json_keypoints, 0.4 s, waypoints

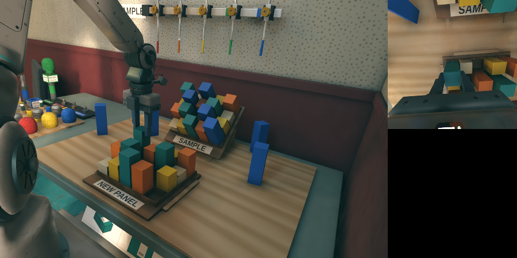R 502 178 113, 0 0 -100, 1 -100 0, 37. Base. Camera 10 -317 408, 79 49 -38, 55 -83 7
{"arm": {"points": [501.4, 178.5, 232.7, 501.7, 206.6, 112.6, 502.2, 149.6, 112.8]}, "base": [0.0, 0.0, 0.000]}

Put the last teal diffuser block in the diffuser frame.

{"arm": {"points": [501.4, 178.6, 230.8, 501.6, 213.8, 110.7, 502.3, 142.5, 110.9]}, "base": [0.1, 0.0, 0.000]}
